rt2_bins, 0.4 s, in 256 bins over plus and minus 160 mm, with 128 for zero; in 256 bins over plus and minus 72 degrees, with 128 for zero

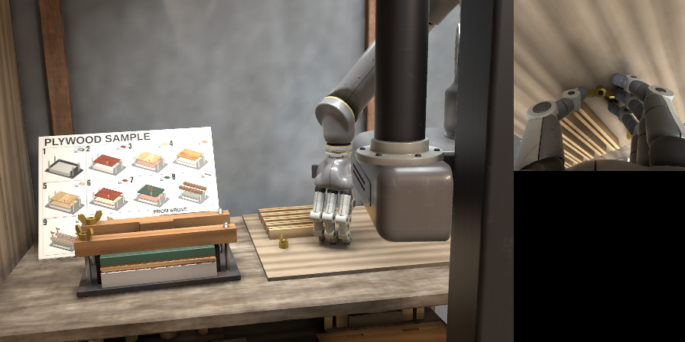R 582 161 856, 0 0 -100, -90 44 0, 46, tips 0 -33 176, 30 28 177, 0 36 179, -30 28 177. Base. Camera -628 272 1265, 98 6 -21, 5 -100 -3

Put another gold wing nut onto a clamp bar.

0 120 139 152 128 128 121 202 128 128 128 128 128 128 128 128 128 128 128 128 128 128 128
